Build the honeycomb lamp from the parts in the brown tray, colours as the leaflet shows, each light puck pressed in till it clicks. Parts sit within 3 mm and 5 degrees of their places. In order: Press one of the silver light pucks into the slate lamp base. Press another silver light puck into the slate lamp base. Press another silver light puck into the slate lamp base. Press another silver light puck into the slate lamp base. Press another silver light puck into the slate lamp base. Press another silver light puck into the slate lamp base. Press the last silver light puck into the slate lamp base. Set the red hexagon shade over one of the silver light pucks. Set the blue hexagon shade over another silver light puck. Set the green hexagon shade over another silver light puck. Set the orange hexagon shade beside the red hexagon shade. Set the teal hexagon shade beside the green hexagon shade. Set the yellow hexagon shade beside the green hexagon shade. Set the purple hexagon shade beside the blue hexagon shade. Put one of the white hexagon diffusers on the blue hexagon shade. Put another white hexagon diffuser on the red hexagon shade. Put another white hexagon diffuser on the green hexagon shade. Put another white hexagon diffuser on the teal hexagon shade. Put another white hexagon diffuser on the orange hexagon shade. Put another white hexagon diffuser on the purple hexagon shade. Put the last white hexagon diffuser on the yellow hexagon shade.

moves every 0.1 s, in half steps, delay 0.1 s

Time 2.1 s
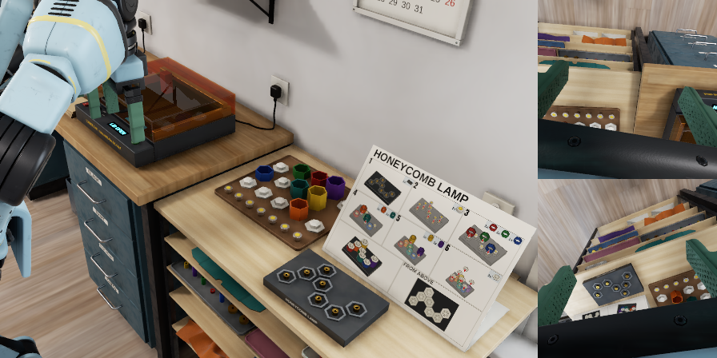C534 R443613456501600500445500583110e425585386 L405636522501600500445501584110e366616579

R504490502500500502500e500476498 L502490502500500502500e502492498
Re504494502 L502500502e506504500
hold
R500496500
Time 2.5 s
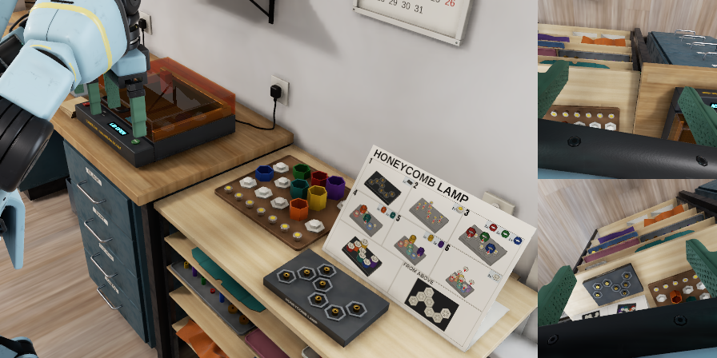C534 R444612457499600500445500583110e426582386 L406636522500600499445501584110e367616579

hold
hold
B502499497
B506497489
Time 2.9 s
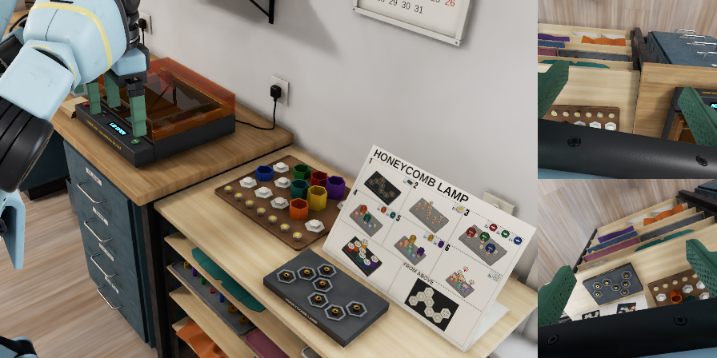C534 R444612456500600500445500584110e426582386 L406636522501600499446501584110e368616579

B513493477
B521488465
B527484454
B532480444
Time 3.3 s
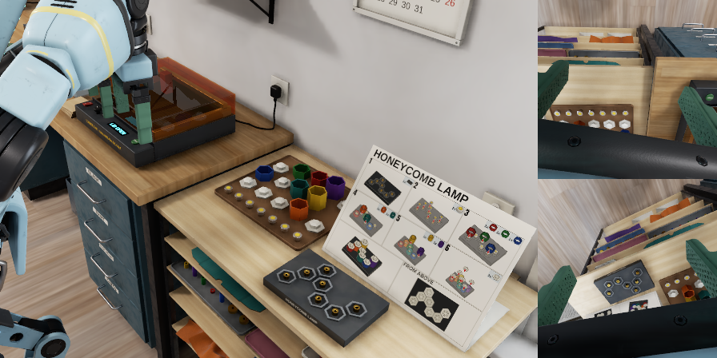C534 R450611449500600500452500588110e427582381 L417635517501600499452501588110e380616577

B537478436
B540476430
B542474425
B543472423
